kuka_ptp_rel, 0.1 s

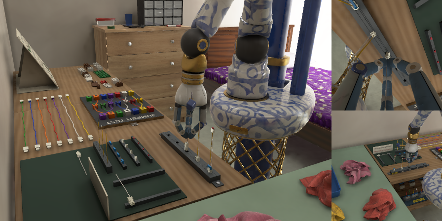R joints -26 22 -38 132 25 31 61, 394 -53 71, 3 -2 -100, -5 -100 2, 0, tips 0 -7 147, 7 3 146, -5 4 146. Torso joints 480. Camera 1073 298 430, -79 -50 -36, -54 84 1

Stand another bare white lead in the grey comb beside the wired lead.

; hold
